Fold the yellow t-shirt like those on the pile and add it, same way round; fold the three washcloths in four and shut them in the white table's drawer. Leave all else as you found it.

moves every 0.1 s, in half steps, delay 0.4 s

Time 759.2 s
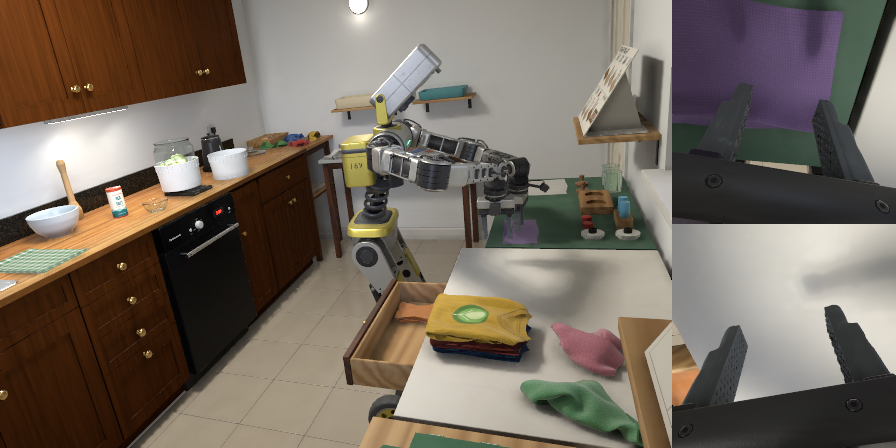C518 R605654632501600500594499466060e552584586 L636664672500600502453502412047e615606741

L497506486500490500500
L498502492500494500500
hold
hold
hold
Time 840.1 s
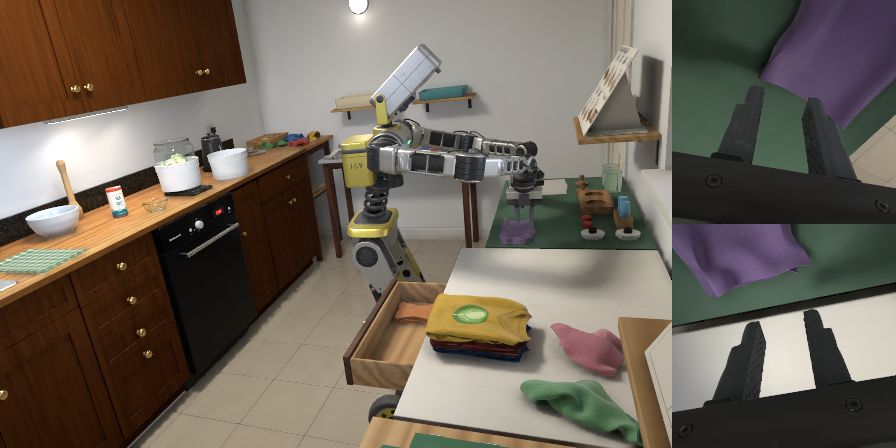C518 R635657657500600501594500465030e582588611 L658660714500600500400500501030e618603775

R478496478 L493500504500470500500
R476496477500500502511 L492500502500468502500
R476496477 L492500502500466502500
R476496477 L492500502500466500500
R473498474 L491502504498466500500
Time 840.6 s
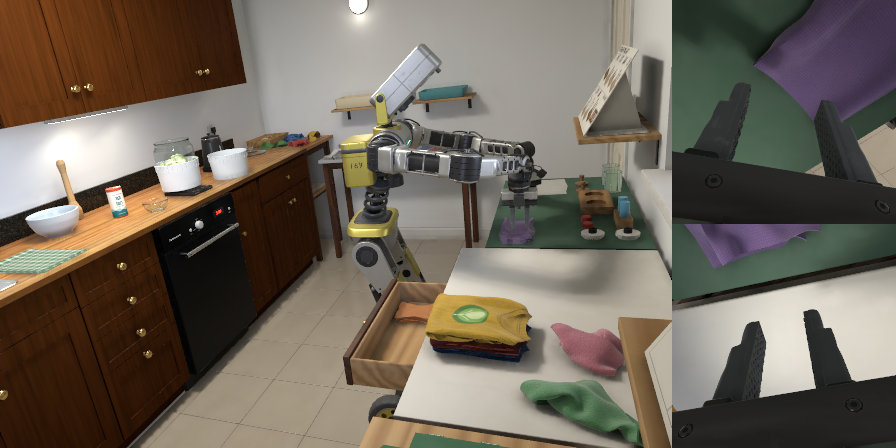C518 R630656652500600500594500466030e577587605 L656660715500600500403500475049e617604776

R470498470 L491504504498466500503
R468498469 L490506502500466500500
R468496469500500500510 L490508500500466502500
R468498469 L492510502499466502500
R470498470 L492510502498466500500
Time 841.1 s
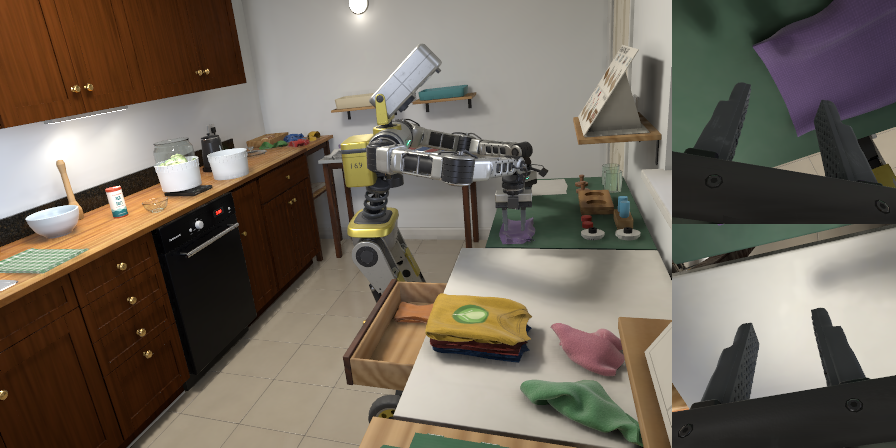C518 R623655645500600500594500466041e571586598 L654660716499600499416499445051e616605778

R471498472 L492510502498466500500
R473498474 L492512500499468502500e497504505
R476500477 L494512501500470502500
R481500480500500500508e476490485 L496512501500472500500
R482500486 L498512500498474500500
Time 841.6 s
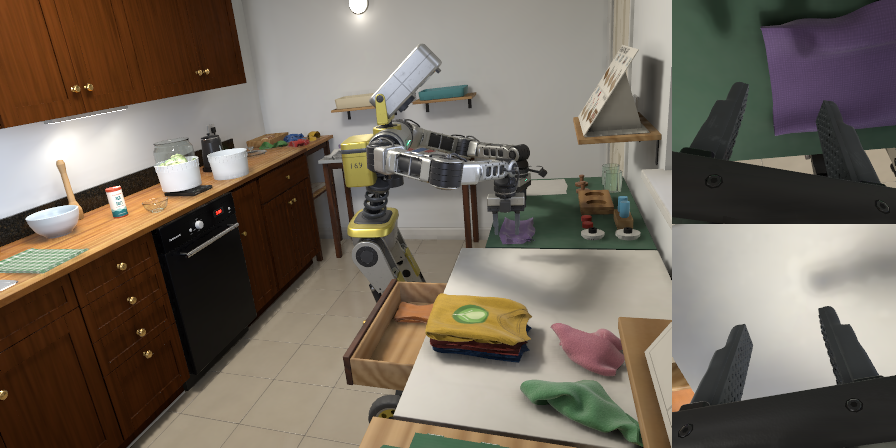C518 R614654637500600501594500466051e561585591 L651662717499600498438498421052e615608780

R485498487 L500510500498476500500
R487500489 L500510500500486500500
R492500492 L498512499
R492500494 L500514498
R492500494 L500514500
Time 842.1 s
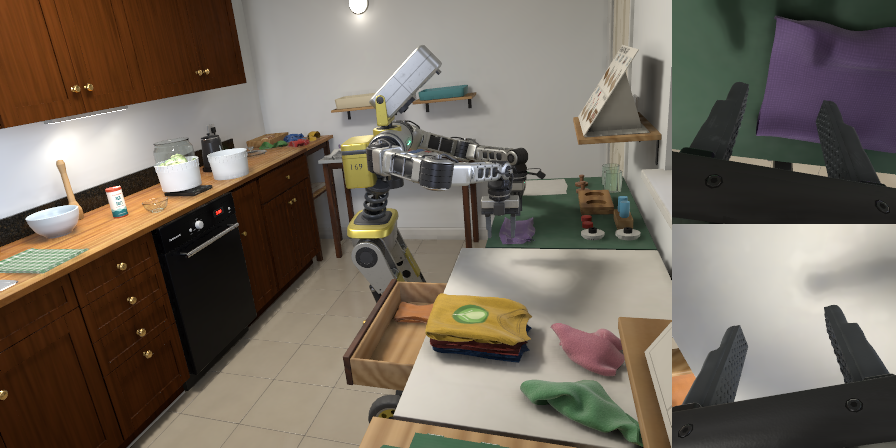C518 R608654632500600501594500466059e554584587 L650666717498600497460496408052e614611781

R493500496 L500512500
R493500496 L500510500
R495500495 L500510498
R497502497 L500512498
R498502499 L500512500
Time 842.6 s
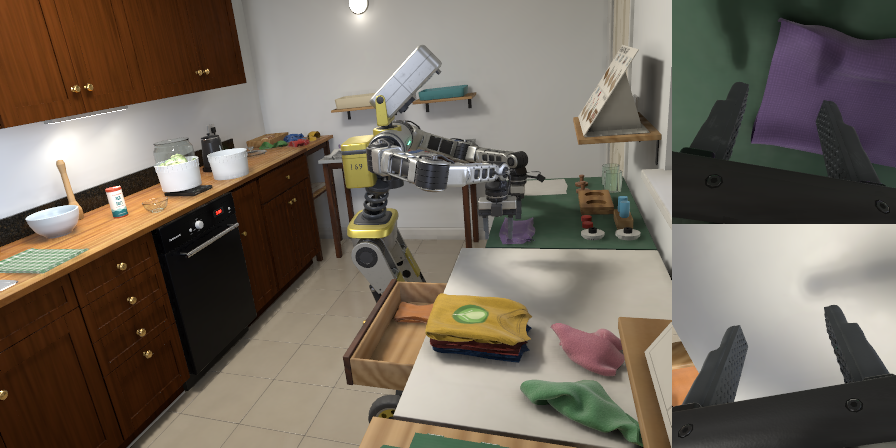C518 R606654629500600501594500466059e551584585 L650669717498600497466496406052e613612780

R498500499 L500510500
R498498499 L500508500
R498500499 L500508500
hold
hold
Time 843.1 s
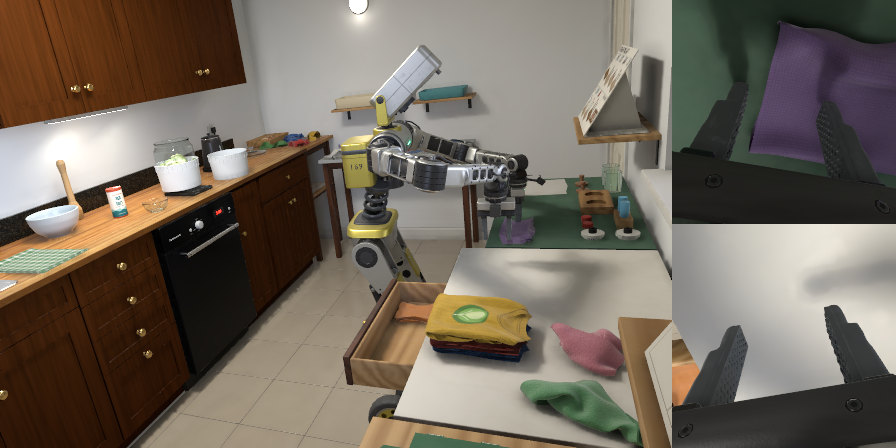C518 R604654629500600501594500466059e549584584 L650672717498600497466496406052e613613780

hold
L500502500
L500506500
L500508500
L500508500
L500508500
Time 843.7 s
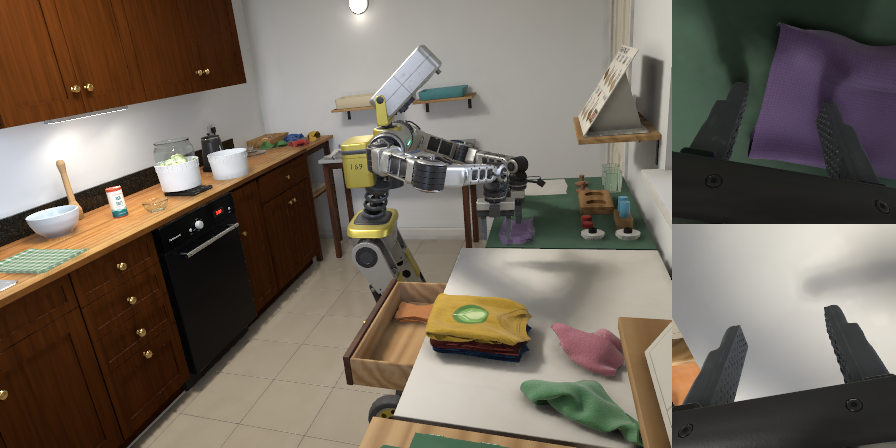C518 R604654628500600501594500466059e549584584 L650673717498600497466496406052e613614780

L498508499
L498510499
hold
hold
L498510499499500502494
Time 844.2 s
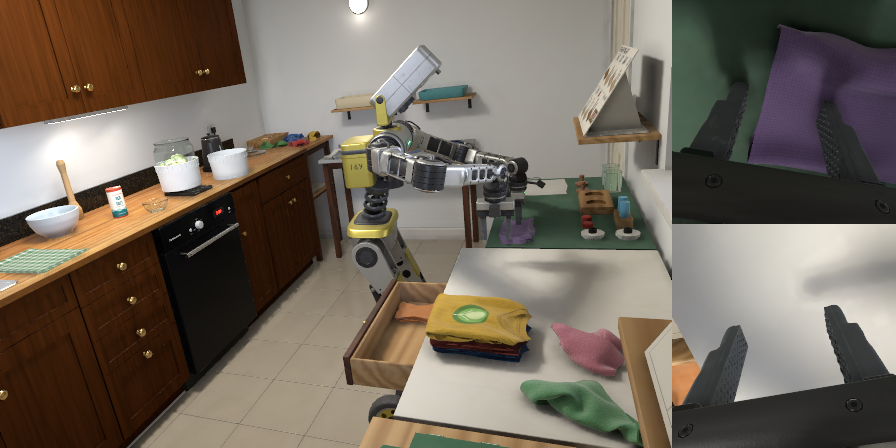C518 R604654628500600501594500466059e549584584 L650675717499600497466497406052e612615779

L497508497
L496508493496500501495
L496508491
L496508491497500503495
L495508489
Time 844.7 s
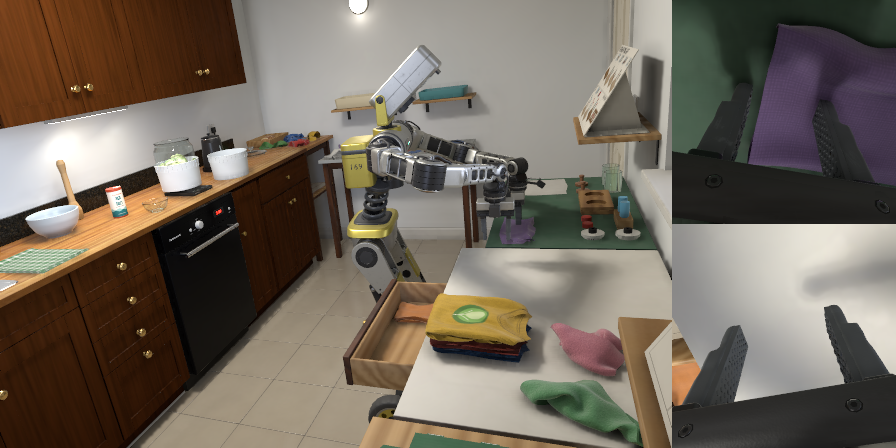C518 R604654628500600500594500466059e549584584 L650675717499600498466497406047e613615779

L493506489496500501494
L493508487
L493508489497502503495
L493508487495502503500
L493508487495500503494
